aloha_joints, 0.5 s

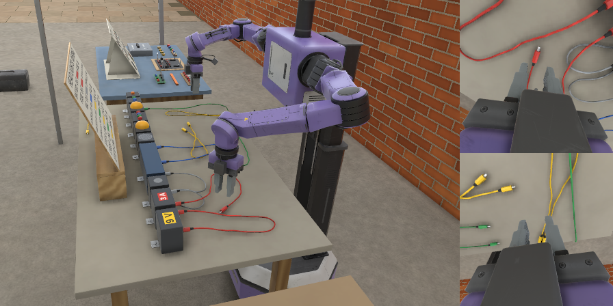R joints 55 89 121 129 -60 -105 72, 381 -339 946, 1 1 -100, 2 -100 -1, 30. L joints 113 79 51 111 -67 -86 103, 439 387 882, 0 0 -100, 73 -69 0, 30. Torso joints 762. Base. Camera 744 1380 1569, -27 -84 -47, -96 28 5
[1.968, 1.380, 0.887, 1.941, -1.174, -1.506, 1.795, 0.32, 0.967, 1.545, 2.104, 2.255, -1.048, -1.836, 1.262, 0.32, 0.762, 0.000, 0.000, 0.000]

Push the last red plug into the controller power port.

[1.883, 1.335, 0.846, 1.907, -1.260, -1.356, 1.659, 0.32, 0.967, 1.544, 2.104, 2.255, -1.048, -1.836, 1.262, 0.32, 0.762, 0.000, 0.000, 0.000]
